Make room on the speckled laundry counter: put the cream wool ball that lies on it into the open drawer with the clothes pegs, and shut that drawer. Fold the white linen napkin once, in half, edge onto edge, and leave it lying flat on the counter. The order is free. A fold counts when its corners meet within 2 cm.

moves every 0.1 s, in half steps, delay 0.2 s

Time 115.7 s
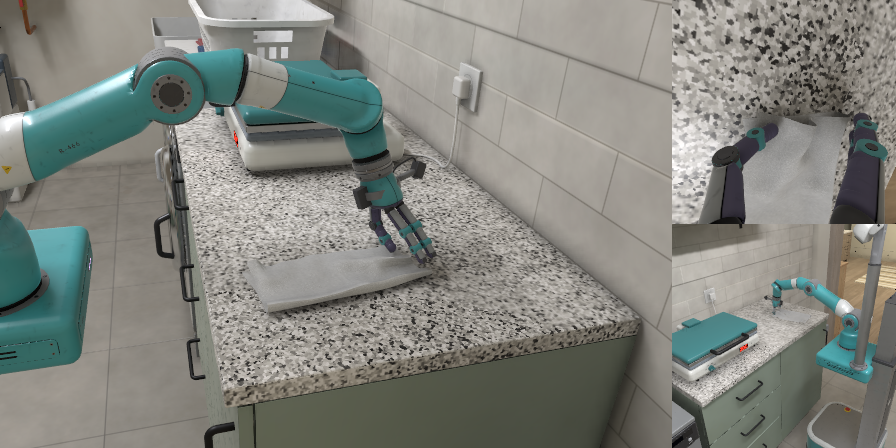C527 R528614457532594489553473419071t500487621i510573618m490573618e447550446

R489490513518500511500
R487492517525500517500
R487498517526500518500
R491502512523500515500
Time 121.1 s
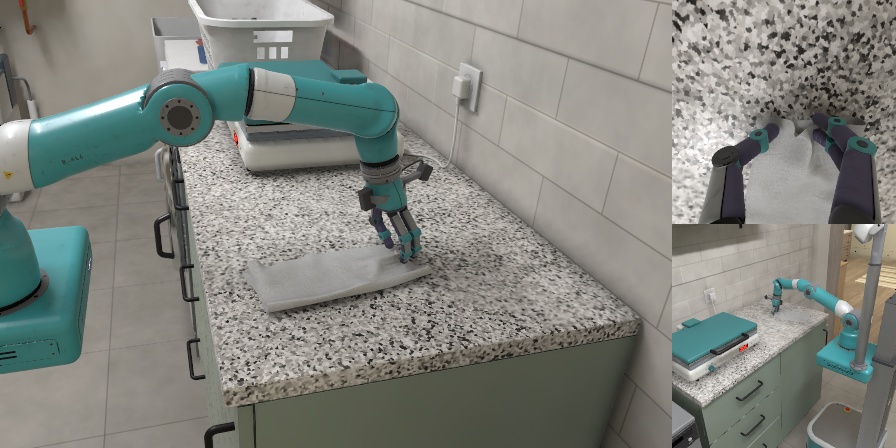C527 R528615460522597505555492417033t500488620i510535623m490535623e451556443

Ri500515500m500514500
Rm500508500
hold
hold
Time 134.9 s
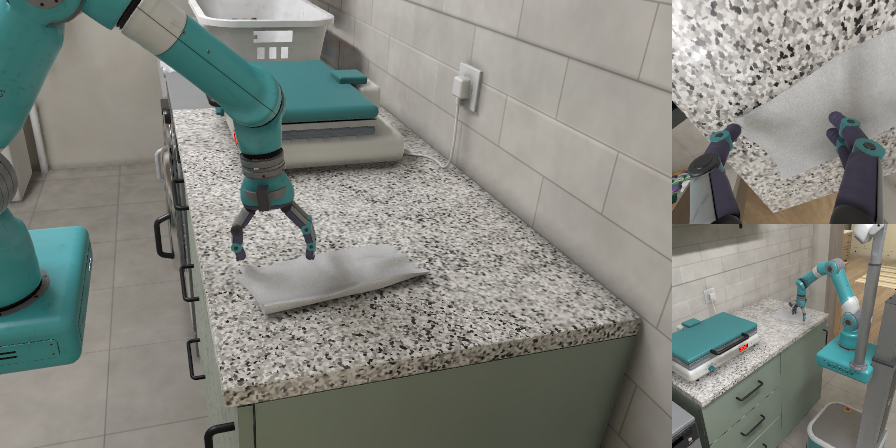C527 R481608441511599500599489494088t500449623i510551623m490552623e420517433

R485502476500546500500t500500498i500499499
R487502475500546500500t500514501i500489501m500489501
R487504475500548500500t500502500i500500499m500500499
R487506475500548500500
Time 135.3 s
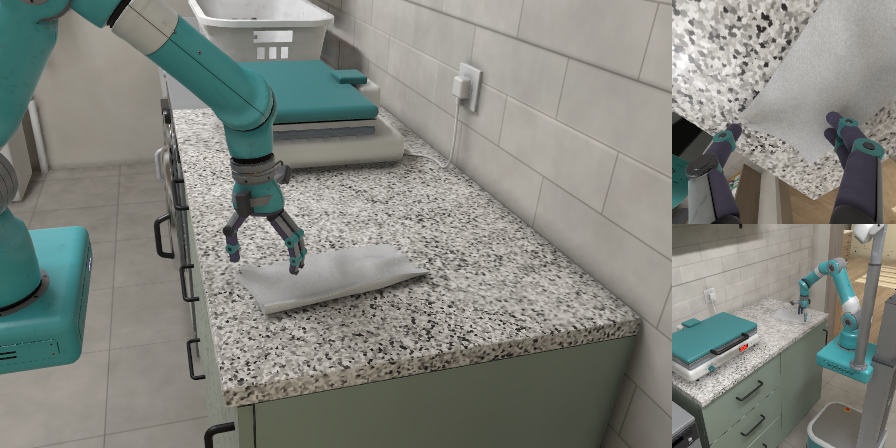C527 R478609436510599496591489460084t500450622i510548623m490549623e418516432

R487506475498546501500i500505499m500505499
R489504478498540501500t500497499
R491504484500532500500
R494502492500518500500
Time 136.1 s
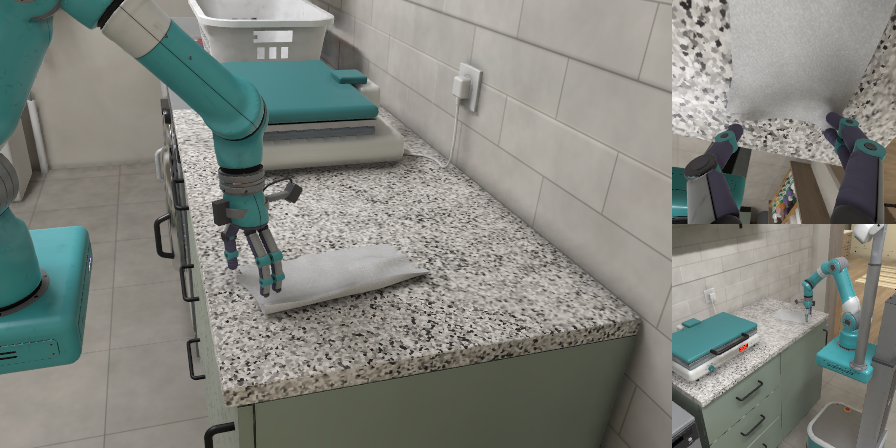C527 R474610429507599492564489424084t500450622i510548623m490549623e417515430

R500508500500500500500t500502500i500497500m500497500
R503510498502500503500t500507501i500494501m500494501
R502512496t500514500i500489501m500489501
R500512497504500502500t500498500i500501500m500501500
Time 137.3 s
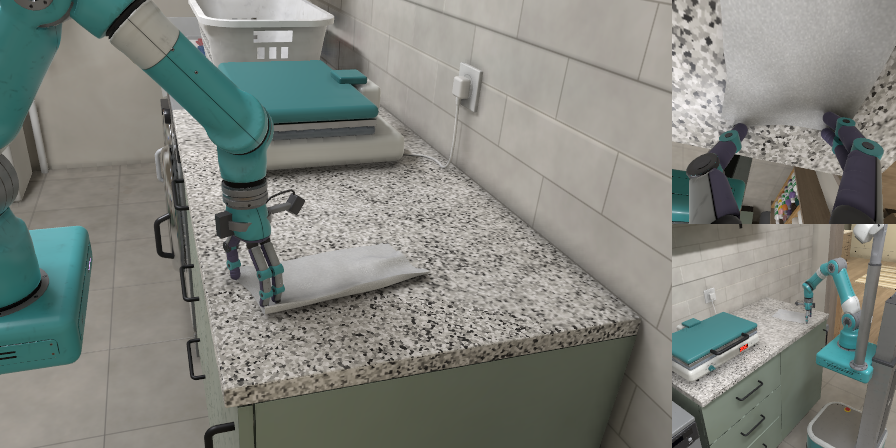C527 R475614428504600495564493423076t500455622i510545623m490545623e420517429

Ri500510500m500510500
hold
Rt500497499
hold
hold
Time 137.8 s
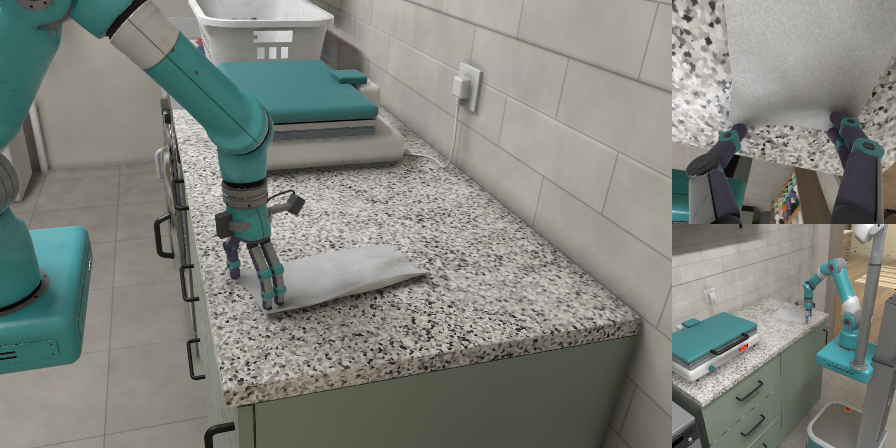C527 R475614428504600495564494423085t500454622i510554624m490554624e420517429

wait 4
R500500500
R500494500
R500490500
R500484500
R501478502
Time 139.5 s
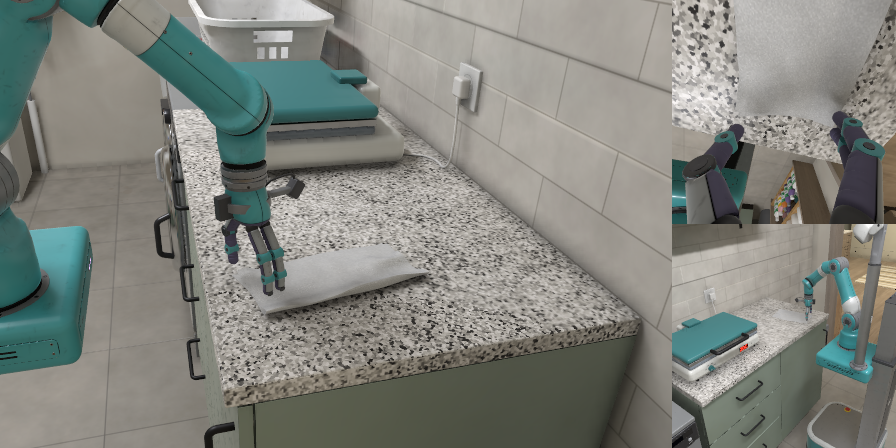C527 R475606428505600494564493424089t500451622i510555624m490555624e416515429

R481422501t500495500i500503500m500503500
R484424502
R486434501
R488448501
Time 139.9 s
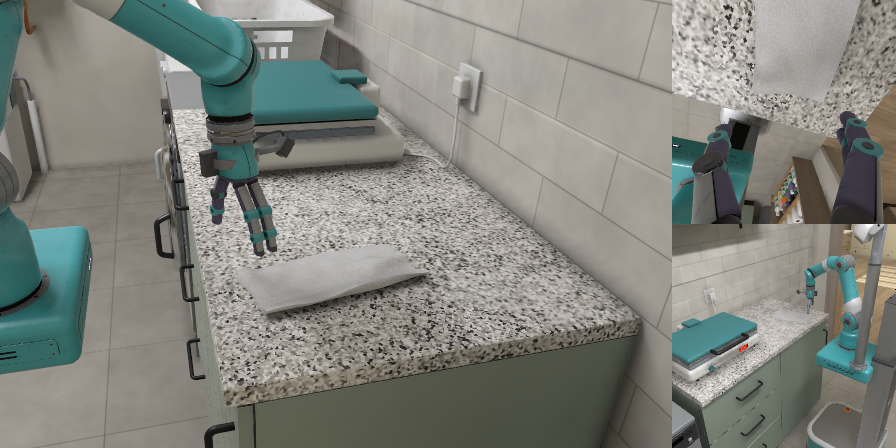C527 R471591428505600494564492424106t500438623i510563623m490563623e406511429

R493470500
hold
hold
hold
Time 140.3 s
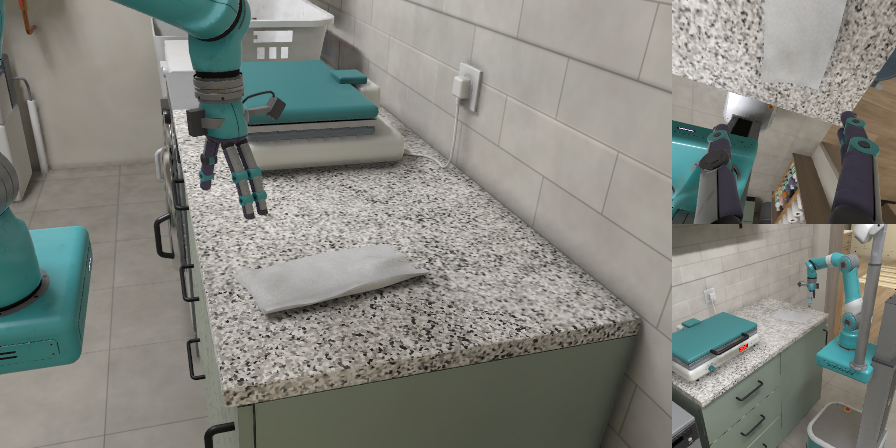C527 R468580429505600494564492424106t500436623i510563623m490563623e401509429

hold
hold
hold
hold
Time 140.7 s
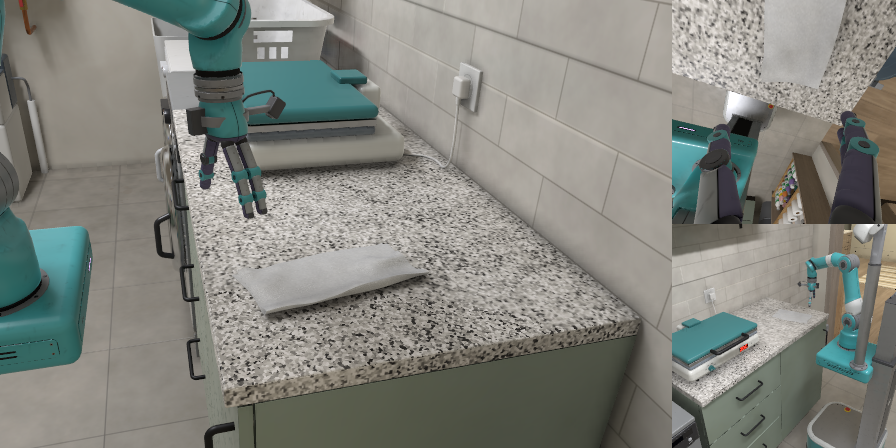C527 R468580429505600494564493424106t500436623i510563623m490563623e401509429

hold
hold
hold
hold
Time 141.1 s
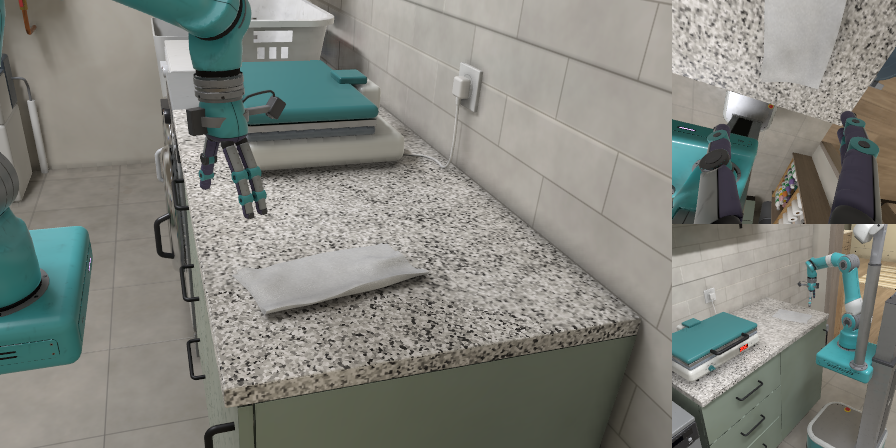C527 R468580429505600494564493424106t500436623i510563623m490563623e401509429

done
